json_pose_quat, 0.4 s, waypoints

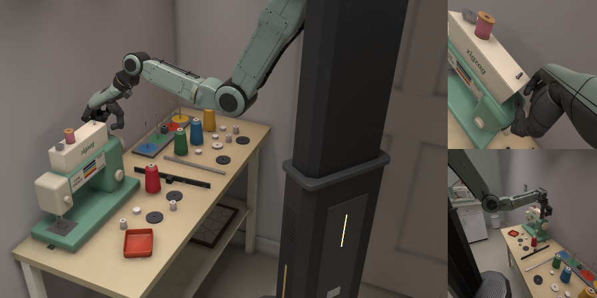R 559 392 244, 0 -1 -100, 56 83 0, 22, tips 22 28 128, 22 85 130, 8 52 89, -13 48 80. Base. Camera -918 764 1102, 74 -41 -54, -48 -88 0
{"arm": {"position": [0.559, 0.392, 0.244], "rotation": [0.002, 0.292, 0.956, -0.002], "gripper": 0.022, "thumb": [0.022, 0.028, 0.128], "index": [0.022, 0.085, 0.130], "middle": [0.008, 0.052, 0.089], "ring": [-0.013, 0.048, 0.080]}, "base": [0.000, 0.000, 0.000]}

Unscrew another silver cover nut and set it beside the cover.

{"arm": {"position": [0.558, 0.395, 0.335], "rotation": [0.003, 0.296, 0.955, -0.001]}}
